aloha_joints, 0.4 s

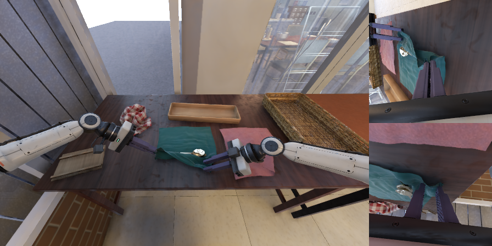R joints 61 60 -91 107 113 -35 -64, 405 -99 18, 7 75 -66, -100 9 0, 24. L joints 55 56 -70 93 117 -58 29, 458 138 56, -1 -75 -66, -21 64 -74, 2. Torso joints 359. Base. Head 0 45. Camera 151 0 531, 71 0 -70, 0 -100 0
[0.958, 0.974, -1.229, 1.619, 2.048, -1.020, 0.514, 0.01, 1.058, 1.049, -1.586, 1.875, 1.975, -0.612, -1.112, 0.19, 0.359, 0.000, 0.000, 0.000, -0.002, 0.778]

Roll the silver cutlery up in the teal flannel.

[0.959, 0.973, -1.229, 1.617, 2.048, -1.021, 0.515, 0.00, 1.053, 1.028, -1.568, 1.826, 2.000, -0.636, -1.142, 0.06, 0.359, 0.000, 0.000, 0.000, -0.001, 0.778]
